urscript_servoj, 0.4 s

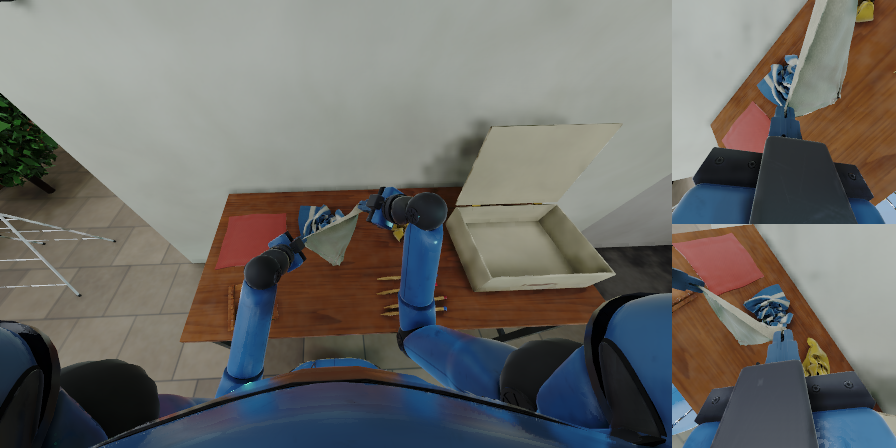R joints -5 13 139 21 -105 -53, 521 -102 391, 64 40 -65, 76 -43 49, 2. L joints -16 -10 137 2 -75 -48, 485 91 280, 75 -25 -61, -64 -52 -56, 2. Torso joints 756. Base. Camera 104 -3 874, 60 -2 -80, -4 -100 0
servoj([-0.0832, 0.2198, 2.4283, 0.3632, -1.8280, -0.9189]) # right
rq_move(248) # right
servoj([-0.2766, -0.1825, 2.3950, 0.0423, -1.3045, -0.8380]) # left
rq_move(250) # left
set_torso([0.756])
set_base([0.000, 0.000, 0.0000])

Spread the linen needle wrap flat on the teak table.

servoj([-0.1384, 0.1700, 2.4287, 0.2082, -1.7819, -0.9410]) # right
rq_move(255) # right
servoj([-0.2491, -0.0950, 2.4072, 0.0248, -1.4472, -1.0005]) # left
rq_move(254) # left
